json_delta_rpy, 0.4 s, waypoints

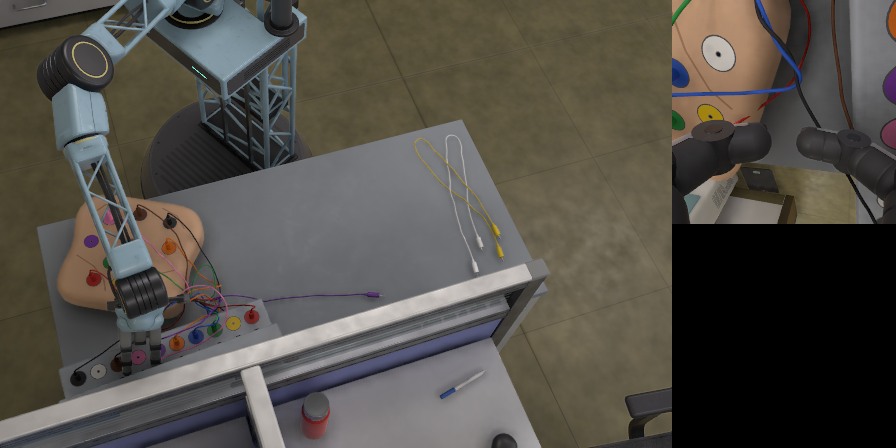R 690 487 143, -3 -31 -95, 62 74 -26, 16, tips 0 -21 158, 30 126 156, 0 19 160, -30 125 157. Base. Camera 952 1186 1811, -39 -28 -88, -67 74 6

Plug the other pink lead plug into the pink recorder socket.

{"arm": {"position": {"x": 9.1, "y": -7.6, "z": -0.4}, "rotation": {"roll": 0.0, "pitch": 0.0, "yaw": 5.3}, "thumb": {"thumb_x": 0.0, "thumb_y": -0.2, "thumb_z": -0.2}, "index": {"index_x": 0.0, "index_y": -0.6, "index_z": 0.7}, "middle": {"middle_x": 0.0, "middle_y": 0.2, "middle_z": 0.3}, "ring": {"ring_x": 0.0, "ring_y": -0.7, "ring_z": 0.6}}}
